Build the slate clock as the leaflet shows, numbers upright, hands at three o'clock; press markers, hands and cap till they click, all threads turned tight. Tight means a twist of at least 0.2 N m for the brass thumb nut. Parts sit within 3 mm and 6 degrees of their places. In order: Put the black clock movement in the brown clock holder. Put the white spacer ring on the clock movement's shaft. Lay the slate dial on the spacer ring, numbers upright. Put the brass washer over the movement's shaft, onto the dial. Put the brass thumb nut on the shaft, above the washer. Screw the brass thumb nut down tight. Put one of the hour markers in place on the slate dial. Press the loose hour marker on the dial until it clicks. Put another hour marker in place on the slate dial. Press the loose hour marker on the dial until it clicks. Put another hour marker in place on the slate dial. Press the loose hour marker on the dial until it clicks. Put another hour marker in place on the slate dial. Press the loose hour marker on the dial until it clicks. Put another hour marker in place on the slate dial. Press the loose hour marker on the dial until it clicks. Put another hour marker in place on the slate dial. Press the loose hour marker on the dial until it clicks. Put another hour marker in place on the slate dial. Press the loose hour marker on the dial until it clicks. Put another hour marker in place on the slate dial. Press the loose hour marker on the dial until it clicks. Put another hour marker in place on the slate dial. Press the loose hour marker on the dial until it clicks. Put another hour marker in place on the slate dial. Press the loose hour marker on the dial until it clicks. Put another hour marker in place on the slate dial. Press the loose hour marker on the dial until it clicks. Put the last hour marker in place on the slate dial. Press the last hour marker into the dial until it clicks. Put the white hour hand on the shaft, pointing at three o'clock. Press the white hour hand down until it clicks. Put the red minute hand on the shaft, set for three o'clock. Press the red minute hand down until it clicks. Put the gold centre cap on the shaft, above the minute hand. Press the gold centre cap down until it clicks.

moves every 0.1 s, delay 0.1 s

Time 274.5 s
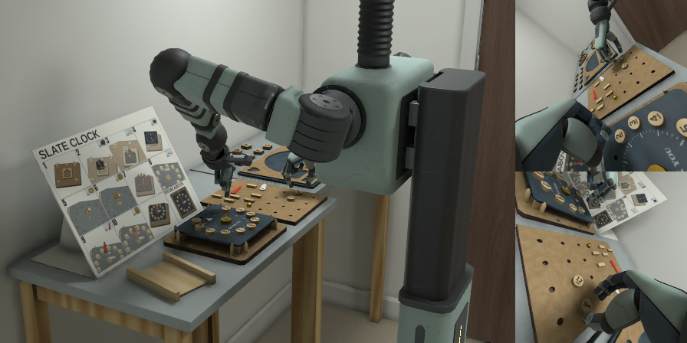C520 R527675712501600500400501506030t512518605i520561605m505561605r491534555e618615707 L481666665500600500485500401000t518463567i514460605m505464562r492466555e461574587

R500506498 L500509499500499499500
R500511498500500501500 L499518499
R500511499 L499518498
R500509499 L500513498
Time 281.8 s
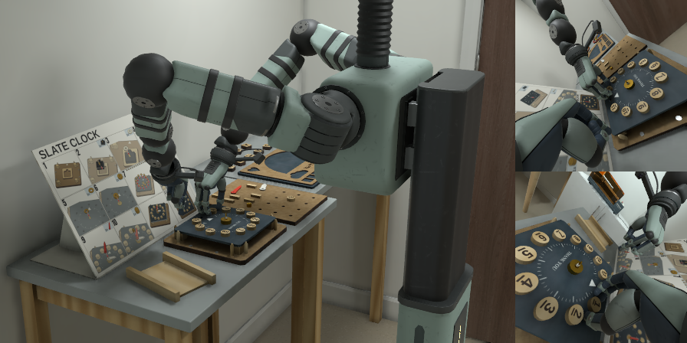C520 R472674663500600500434499425027t512518604i520558605m505558605r491534550e532577707 L456664633501600500486500401000t518463567i515460605m505464562r492466555e456570554

R501486500t500499500i500503500m500503500r500500503 L505499506
R503483501t500501500i500501500m500501500r500499504 L509499514
R510482507r500499504e513490506 L513500521500500501500
R519483514500499499500e521490511 L516500527
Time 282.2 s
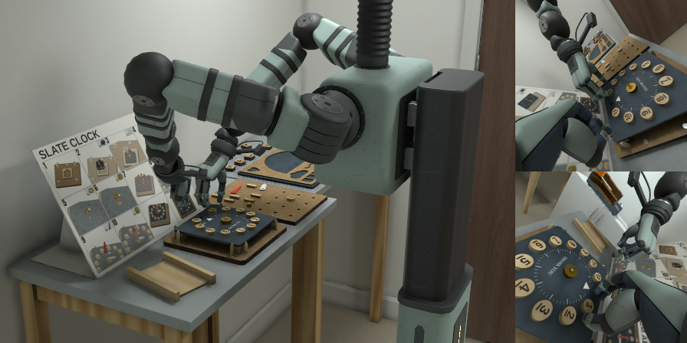C520 R472668664499600500434499425031t513517604i520561605m505561605r491534553e534573707 L459664637501600500486500401000t518463567i515460605m505464562r492466555e456570557

R529489521 L520499535
R537495526500499500500r500500501 L523499540
R540498528 L522500538
R540499529500499500500 L519501533
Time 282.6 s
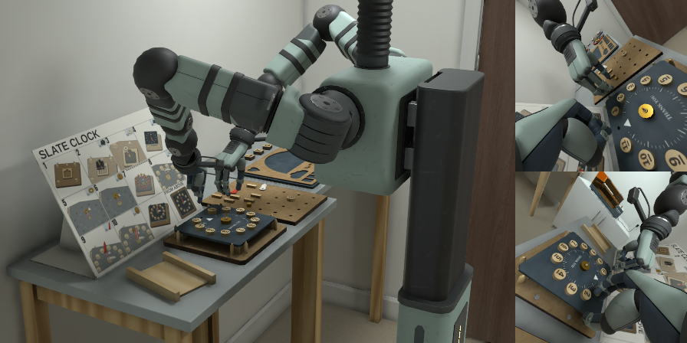C520 R485664674500600500435500424030t513517605i520560605m505560605r491533555e547569713 L467664653500600500486500401000t518463567i515460605m505464562r492466555e457571572

R539499529 L515504524e505510524
R539499528500499499500 L510507516
R539499528 L504505507
R539500528e541504505
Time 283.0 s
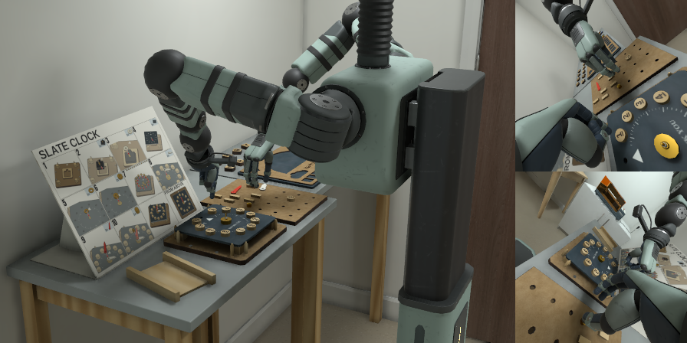C520 R503664688500600500436500423030t513517605i520560605m505560605r491533555e565568719 L472666663500600500486500401000t518463567i515460605m505464562r492466555e460574583

R539502527500499500500e540507503
R537506525e534508501
R527514519501499499500e518510502 L501499499500501500500
R517521512501499499500e502511503
